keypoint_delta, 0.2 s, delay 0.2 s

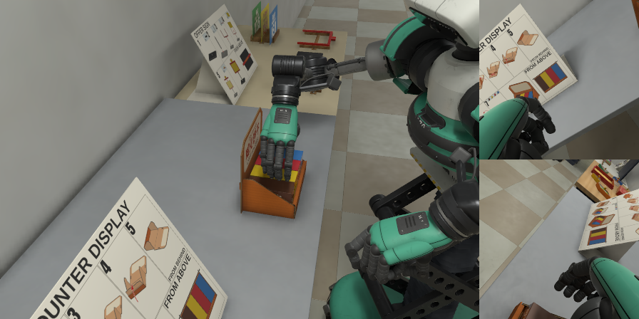R 103 551 805, 4 100 -1, -24 0 -97, 59, tips 15 9 124, 21 84 126, 4 84 126, -13 84 122, -27 87 109. L 217 511 453, -1 100 0, 99 1 -16, 29, tips 16 -16 107, 16 -77 107, 6 -44 74, -10 -41 66, -21 -39 60. Base. Camera 683, 0 55 83, 100 1 0

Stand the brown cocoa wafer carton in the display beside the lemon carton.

R508478522502499504500499496t500500500i500500500m500500500r500500500l500500500 L500500500496500500505500499t500500499i499500500m500500500l500500500 B500500500
